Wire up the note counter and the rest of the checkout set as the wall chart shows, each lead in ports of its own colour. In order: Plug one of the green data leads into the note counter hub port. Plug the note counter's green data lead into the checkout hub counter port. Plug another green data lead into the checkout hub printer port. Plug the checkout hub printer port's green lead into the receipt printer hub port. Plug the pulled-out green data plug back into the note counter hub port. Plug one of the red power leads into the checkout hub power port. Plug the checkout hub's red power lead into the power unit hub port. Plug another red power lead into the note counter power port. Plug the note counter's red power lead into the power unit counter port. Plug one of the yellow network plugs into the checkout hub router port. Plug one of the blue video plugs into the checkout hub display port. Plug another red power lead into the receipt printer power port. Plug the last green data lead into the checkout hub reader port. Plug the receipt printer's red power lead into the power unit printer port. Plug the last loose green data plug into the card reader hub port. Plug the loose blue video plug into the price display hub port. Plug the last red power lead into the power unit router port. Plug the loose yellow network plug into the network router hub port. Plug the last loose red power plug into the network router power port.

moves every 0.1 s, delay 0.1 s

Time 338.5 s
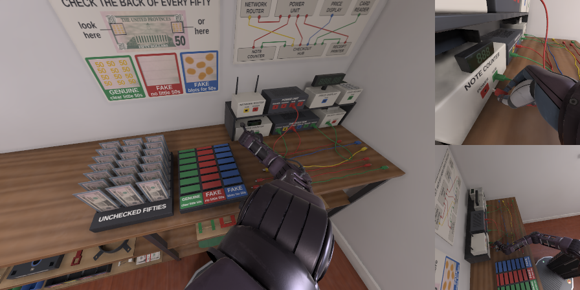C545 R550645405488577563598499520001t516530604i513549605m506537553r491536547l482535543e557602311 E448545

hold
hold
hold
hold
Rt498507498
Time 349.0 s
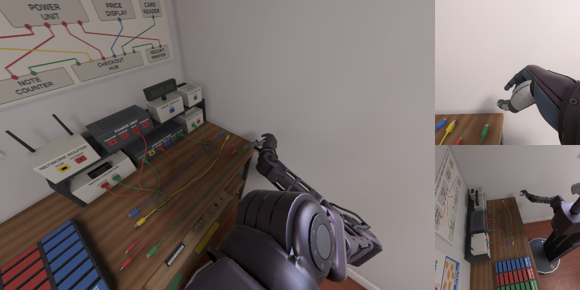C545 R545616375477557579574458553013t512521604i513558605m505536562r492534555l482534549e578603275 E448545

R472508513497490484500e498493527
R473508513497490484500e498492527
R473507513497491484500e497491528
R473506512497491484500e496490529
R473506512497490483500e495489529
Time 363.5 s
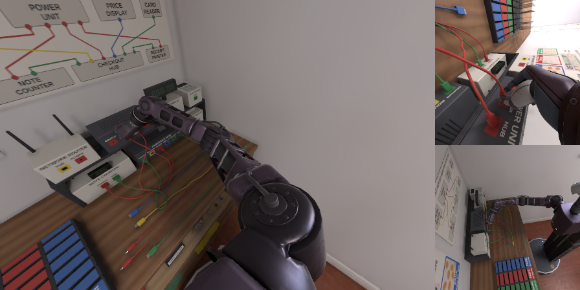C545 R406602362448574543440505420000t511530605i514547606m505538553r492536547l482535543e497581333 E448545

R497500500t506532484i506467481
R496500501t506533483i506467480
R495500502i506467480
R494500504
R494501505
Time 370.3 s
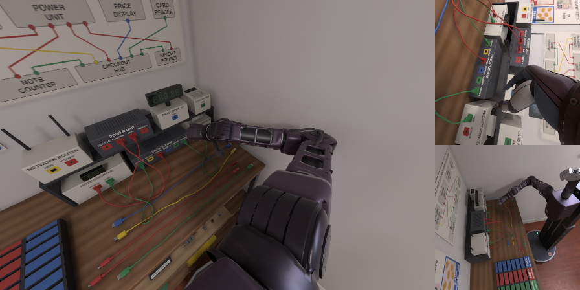C545 R478608370490567574401488498015t513520604i513559605m505537562r492534555l482533550e568579317 E448545

R539517518495519496500
R539517519496520497500
R539517519498520497500
R539518518499520497500
R539520518499521497500
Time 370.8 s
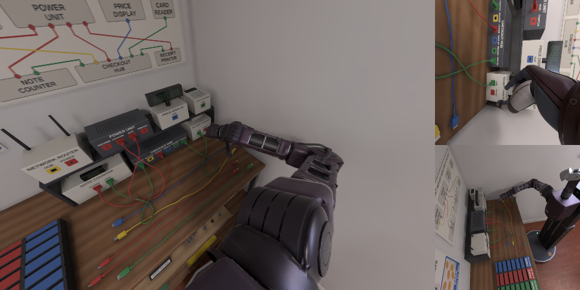C545 R500617380519572567406495532015t513520604i513559605m505537562r492534555l482533550e571587310 E448545

R536523517500520497500
R532528516500520497500
R523533512500519497500
R514535508500517497500
R505531503500511498500
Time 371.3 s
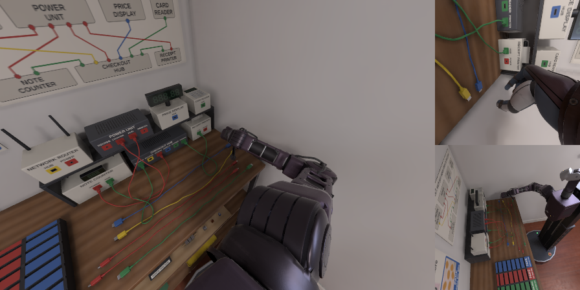C545 R518632388544571555423499563015t513520604i513559605m505537562r492534555l482533550e566599306 E448545

R500523500
R499513499500501500500
hold
hold
hold
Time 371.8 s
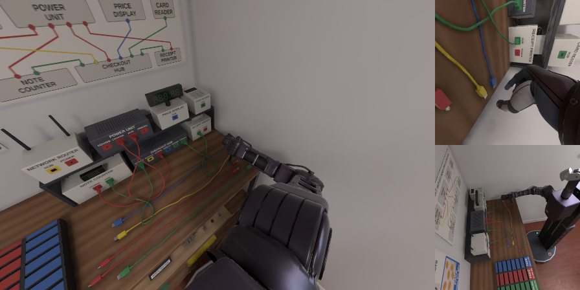C545 R519640388548571551427500569015t513520604i513559605m505537562r492534555l482533550e563603305 E448545

R500510500500497500500
R502521500500493500500
R503526499500491500500
R502526499500491500500
R501521499500494500500
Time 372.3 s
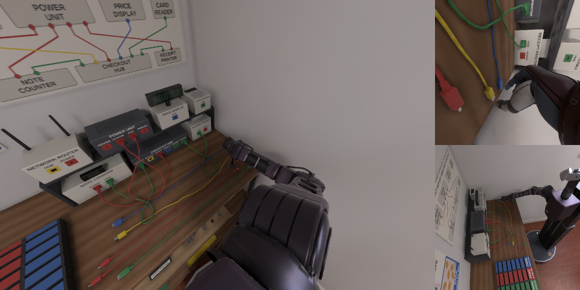C545 R520648389543571556421500561015t513520604i513559605m505537562r492534555l482533550e564603303 E448545

R500516499500497500500
R499508499
hold
hold
R499500500
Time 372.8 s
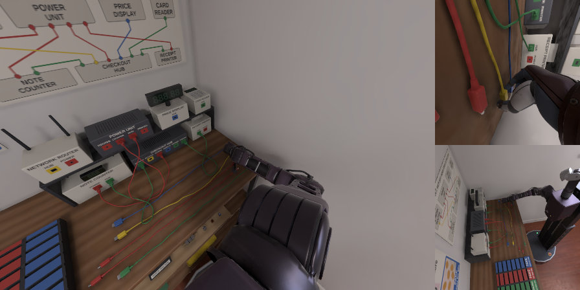C545 R520654389541571557419500558015t512520604i513559605m505537562r492534555l482533550e563605302 E448545

Rt500505500i500495500
hold
Ri500495500
Rt501504500i501494500
Rt501504500i501494500
Rt501504500i501494500
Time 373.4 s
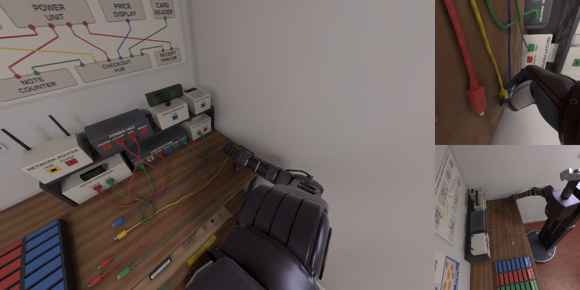C545 R520654389541571558419500558007t513526605i513553606m505537562r492534555l482533550e563605302 E448545

Rt500505500i501494500
Rt500503499i501494498
Rt501511496i502487495m500500498r500500498l500500499
Rt502518493i504480491m500500497l501500498
Rt502520492i503480491r500500497
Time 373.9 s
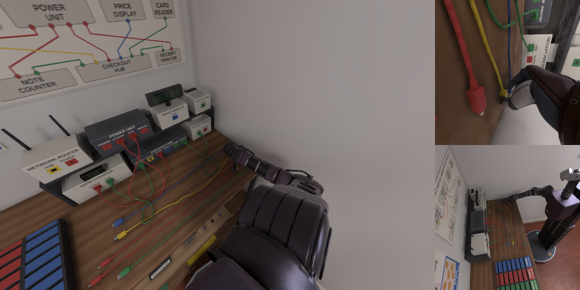C545 R520654389541571558419500558003t513528604i515550606m505537561r492534554l482533549e563605302 E448545

Rt502520492m500500497l501500498
Rt505520492i495482492m500500497r500500498l500500498
R501507498t511519493r500500498
Rt515518493m500500497r500500498l500500498
Rt517520492r500500498
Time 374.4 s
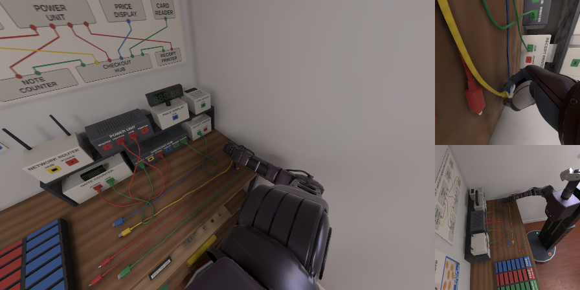C545 R520654389541571558419500558001t506528604i516547605m505537557r492534551l482533546e564605302 E448545

R500500500t515521492i501484493m500500498r500500498l500501498
R499489500m500500498r500500498
R499475498500499500500t505522491m500500498r500501498l500501498
R498461492500497499500t501519493i501485493m500501498
R496454484499496499500t498516494i501486494l500501499
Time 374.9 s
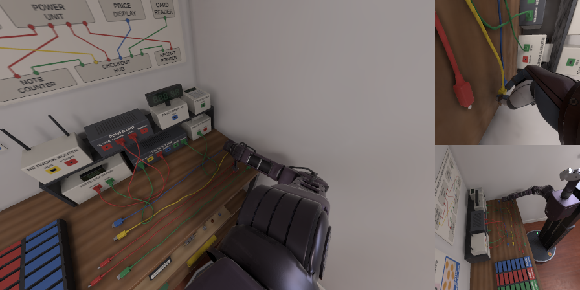C545 R520645387540571558417500557002t520528604i515550606m505537553r492534548l482534543e568599303 E448545

R491453477499494499500t498517494i502484493r500501499
R485456472499493498500t498518493i503482493
R471468472498492498500t498519492i503480491
R457482475497491498500r499501499e492488520
R448492479497489497500
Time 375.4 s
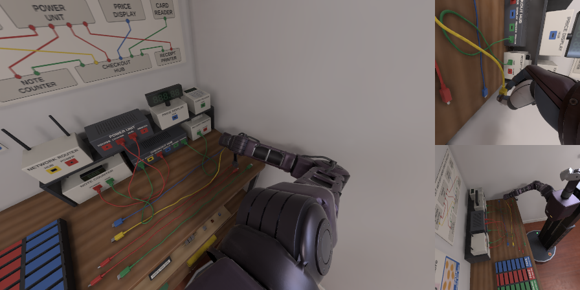C545 R508627375534572561411504545002t518529604i513550605m505538553r492535547l482535543e572589307 E448545

R446496481498487497500
R447495480497486497500
R448494481496485497500t498519493
R447498487496483497500
R445505494496482497500
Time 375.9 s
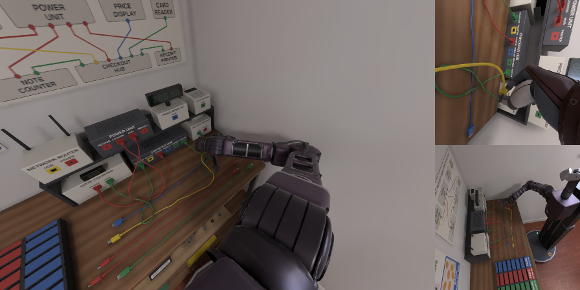C545 R480625366523573564403512521003t517529604i513550605m505538553r491536547l482535543e558588321 E448545

R445510499496481497500
R447512502496480498500
R451512502497480499500
R453512501498480501500
R456511498499480504500t499520492
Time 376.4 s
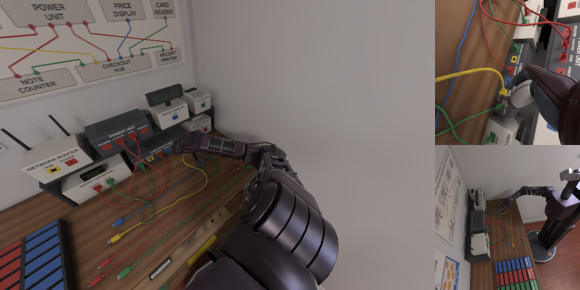C545 R454631366504576565402517486003t515528604i513550605m505538553r491536547l482535543e538596326 E448545

R458511496500481507500
R460511494501481508500
R462510492501481507500
R465510490501481507500
R467512488501480507500
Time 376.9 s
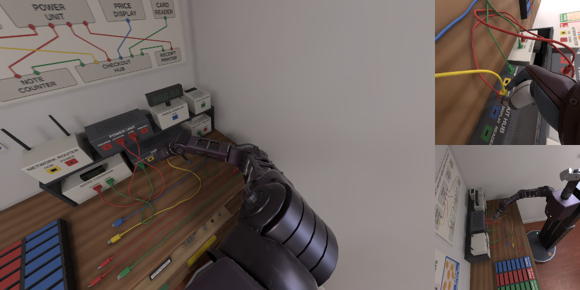C545 R433636363474575561411507454003t513528604i513550605m505538553r491536547l482535543e526599326 E448545

R470515489501480507500
R473517492501482507500
R480517496500489505500
R486515499500495502500
R494509499t501514495i502486495
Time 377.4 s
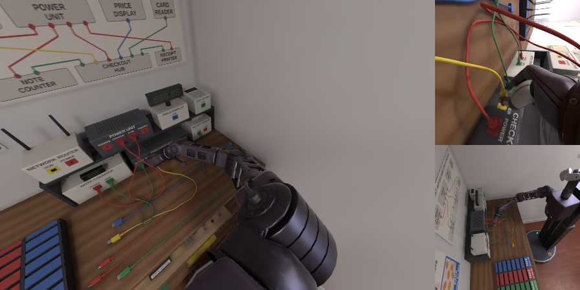C545 R420645360453571552425500434003t513528604i513550605m505538553r491536547l482535543e515601325 E448545

R498503499t501508497i502491497
Rt501509497
hold
Ri501491497
hold
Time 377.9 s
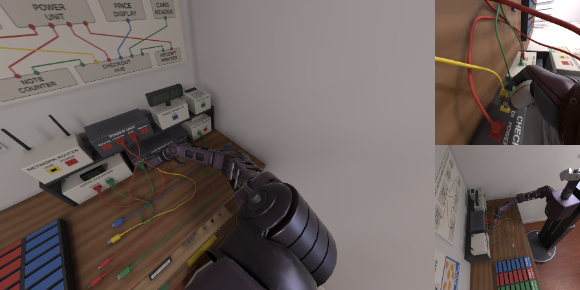C545 R420646361453571553425500433004t512528604i514550605m505538553r491536547l482535543e514602324 E448545

R501499499
R501498499
hold
hold
hold
R499499500501501504500
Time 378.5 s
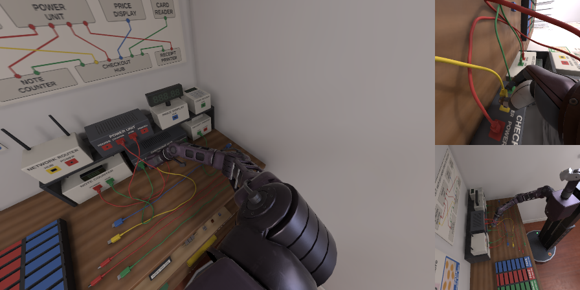C545 R420646361453571553425500433004t512527604i513550605m505538553r491536547l482535543e514602324 E448545

R498499502501501507500
R498500502
R497499503
R496499503
R496499503
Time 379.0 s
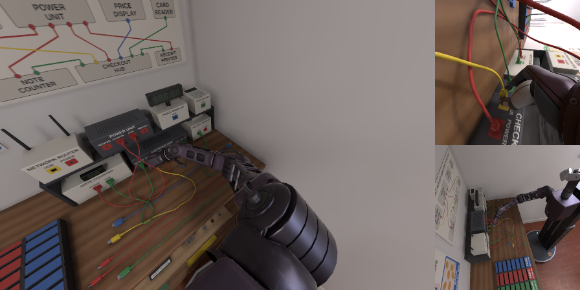C545 R419645362449568553425496434004t512527604i513550605m505538553r491536547l482535543e513603323 E448545

R498500502501500499500
R499500501502498499500
R499500501502497498500
R499499501502497497500
R499499500502497497500
